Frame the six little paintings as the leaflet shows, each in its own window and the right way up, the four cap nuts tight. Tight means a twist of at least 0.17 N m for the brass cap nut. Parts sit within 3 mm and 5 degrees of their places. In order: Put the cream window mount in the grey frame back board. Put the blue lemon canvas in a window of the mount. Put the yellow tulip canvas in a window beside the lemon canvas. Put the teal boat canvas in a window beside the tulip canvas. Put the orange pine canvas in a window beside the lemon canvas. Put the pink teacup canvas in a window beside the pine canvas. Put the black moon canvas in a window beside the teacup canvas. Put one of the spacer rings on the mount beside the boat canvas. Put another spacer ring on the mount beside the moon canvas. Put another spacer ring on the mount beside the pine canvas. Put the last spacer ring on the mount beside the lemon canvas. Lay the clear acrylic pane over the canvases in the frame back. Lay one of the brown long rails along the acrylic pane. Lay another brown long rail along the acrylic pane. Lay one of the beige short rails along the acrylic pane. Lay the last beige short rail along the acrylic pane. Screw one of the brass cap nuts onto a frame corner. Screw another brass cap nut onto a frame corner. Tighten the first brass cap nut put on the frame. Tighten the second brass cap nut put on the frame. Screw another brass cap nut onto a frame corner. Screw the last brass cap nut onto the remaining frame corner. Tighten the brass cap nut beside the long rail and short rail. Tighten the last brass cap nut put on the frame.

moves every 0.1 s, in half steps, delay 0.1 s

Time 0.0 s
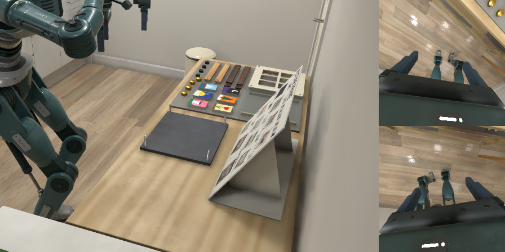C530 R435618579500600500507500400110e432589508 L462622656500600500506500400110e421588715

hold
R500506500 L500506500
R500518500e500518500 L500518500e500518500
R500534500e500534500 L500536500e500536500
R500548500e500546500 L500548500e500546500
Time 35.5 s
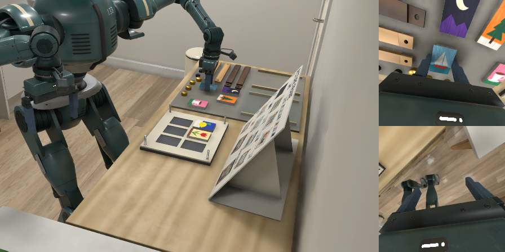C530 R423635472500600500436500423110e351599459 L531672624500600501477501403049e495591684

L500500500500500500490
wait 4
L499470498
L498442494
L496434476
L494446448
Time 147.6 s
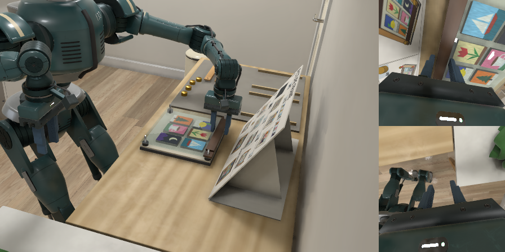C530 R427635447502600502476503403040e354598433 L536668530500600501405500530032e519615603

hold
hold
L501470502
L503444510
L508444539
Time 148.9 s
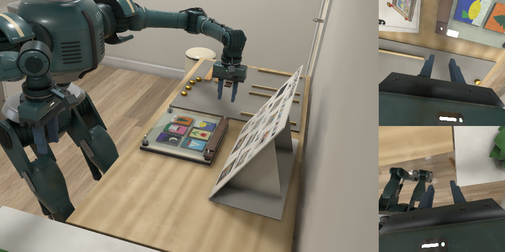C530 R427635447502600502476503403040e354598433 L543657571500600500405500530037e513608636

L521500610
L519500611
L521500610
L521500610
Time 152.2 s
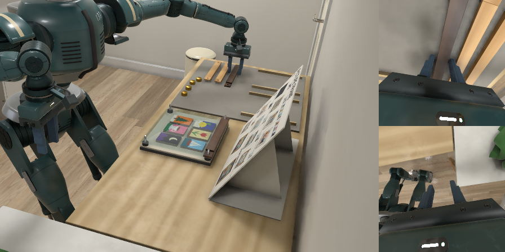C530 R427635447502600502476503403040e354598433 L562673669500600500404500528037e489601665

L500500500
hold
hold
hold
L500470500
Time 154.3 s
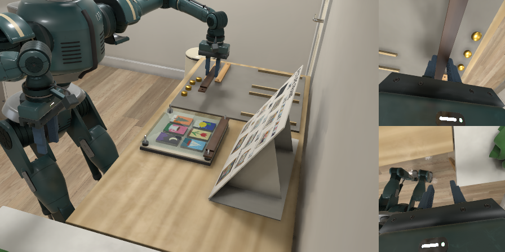C530 R427635447502600502476503403040e354598433 L531655613500600501404500528025e482595669

L448500406
L447500404
L447500404e563536448
L447500404e565534435
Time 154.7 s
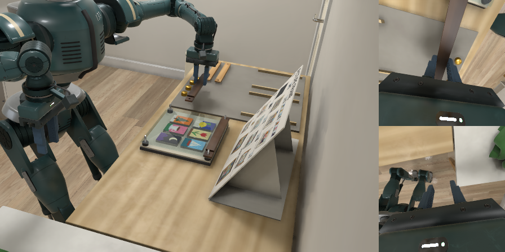C530 R427635447502600502476503403040e354598433 L519655592500600501404500528025e493602662

L448500406
L446502407
L445500405
L445500405498502501500
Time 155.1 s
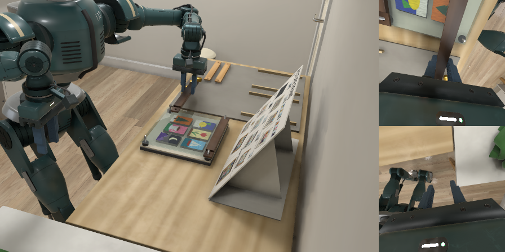C530 R427635447502600502476503403040e354598433 L508655572500600501404500528025e507610646

L445500405
L448502408e536516389
L455506417e529494399
L468520444e516492436
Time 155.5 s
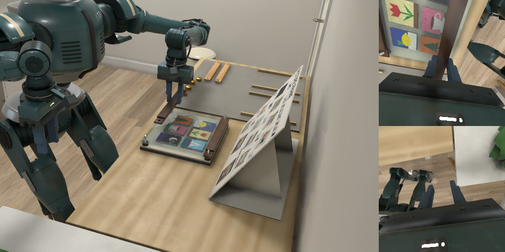C530 R427635447502600502476503403040e354598433 L496656552500600501404500529025e517616622

L485530475e501510475
L496524493e497512497
hold
hold
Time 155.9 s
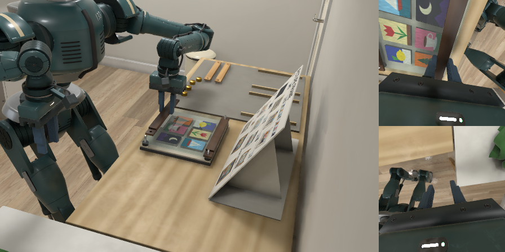C530 R427635447502600502476503403040e354598433 L492660544500600500404500529025e518616613

hold
hold
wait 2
L487502506
L475506509
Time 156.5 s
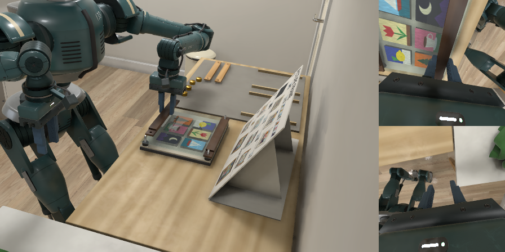C530 R427635447502600502476503403040e354598433 L492661544500600500404500529025e518616613

L479512508
L490514503
L496516501501500502500
L498514501
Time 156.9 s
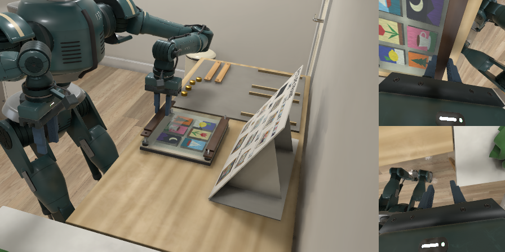C530 R427635447502600502476503403040e353598433 L488663545500600500404500529025e518618613

L500508500
hold
hold
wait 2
L500510500
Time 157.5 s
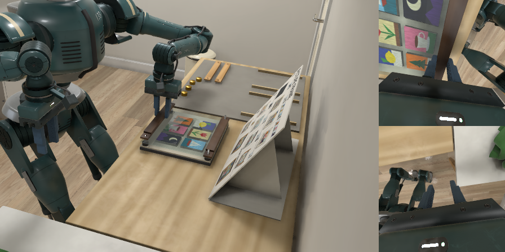C530 R427635447502600502476503403040e354598433 L488665545500600501404500529025e518619613

L498520501
L499518502
L500510500
hold
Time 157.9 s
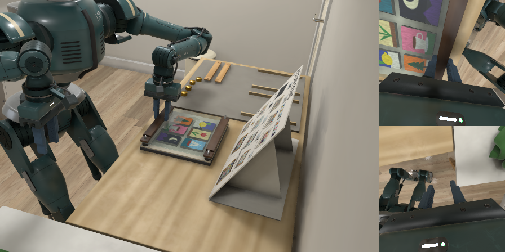C530 R427635447502600502476503403040e354598433 L488668546500600501404499529025e517620614

hold
hold
L500502500500500500515
L500502500500500500506
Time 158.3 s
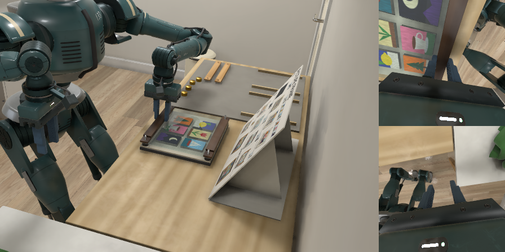C530 R427635447502600502476503403040e354598433 L488668546500600501404500529025e517620614

hold
hold
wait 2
L501470502
L505444509500494500500
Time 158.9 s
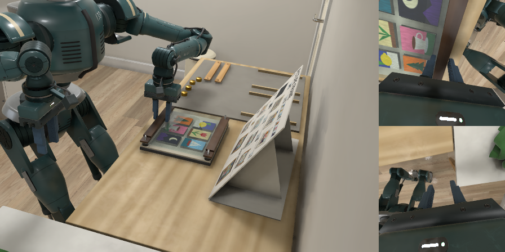C530 R427635447502600502476503403040e354598433 L488668546500600501404500529031e517621614

L518444537500472500500
L534464565500450500506
L546482585500434500500
L551494596500424500500
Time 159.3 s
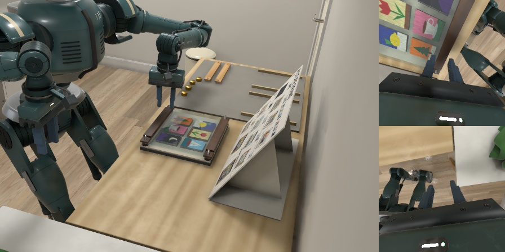C530 R427635447502600502476503403040e353598433 L492658553500600501400500510035e517615622

L552500600500420500500
L552500602500422500500
L552500602500422500500
L554500601500422500500
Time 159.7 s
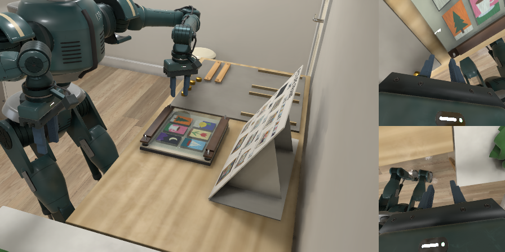C530 R427635447502600502476503403040e353598433 L503657574500600500411500454037e505608649

L554500601500422500500
L552500602500420500500
L552498602500422500500
L552500602500422500500e437470536
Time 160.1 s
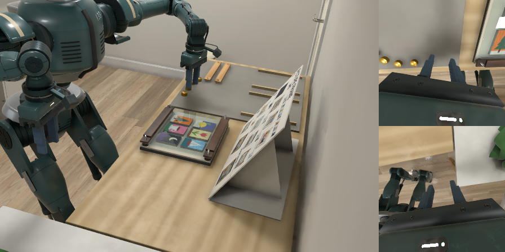C530 R427635447502600502476503403040e353598433 L514657596500600500453500412037e487598666

L552500600502422499500e447480527
L554500601502422499500e456480520
L552500602500422500500e466486513
L552500600500422500500
